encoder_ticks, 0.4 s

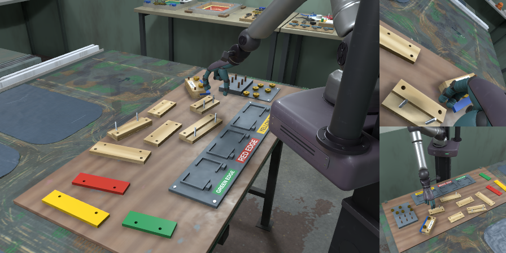R joints 24 62 30 90 -31 3 -13, 638 45 72, 0 0 -100, 88 47 0, 66, tips 15 6 125, 24 87 125, 6 88 125, -10 40 66, -22 39 60. Torso joints 778. Base. Camera -435 609 602, 80 -34 -50, -39 -92 1
2318,2749,2388,3074,1697,2085,1902,66,15,6,125,24,87,125,6,88,125,-10,40,66,-22,39,60,778,0,0,2048

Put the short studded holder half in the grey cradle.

2258,2753,2371,3045,1712,2092,1920,67,15,6,124,24,87,125,6,88,125,-10,40,66,-21,39,60,778,0,0,2048
